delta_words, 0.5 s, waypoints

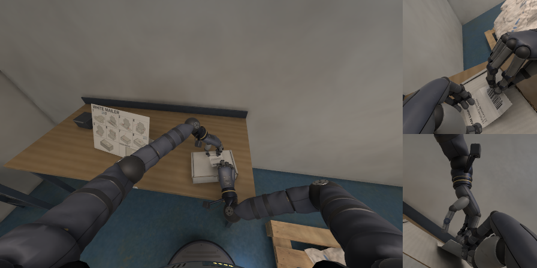R 92 610 367, -6 53 85, -4 -85 53, 0, tips 15 39 124, 21 49 125, 4 51 126, -13 45 121, -28 49 109. L 65 608 435, 1 99 -11, -99 0 -11, 33, tips 15 -23 124, 21 -71 126, 4 -71 126, -13 -72 121, -28 -74 109. Base. Head 0 46. Camera 1529, 0 72 70, 100 0 0

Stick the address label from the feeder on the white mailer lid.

R down 14 near 4 tipnear 1t502513495i499496498m500496498r500501500l500501500 L right 19 down 31 tipaway 0 open 1t500500500i500500500m500500500r500500500l500500500 B500500500
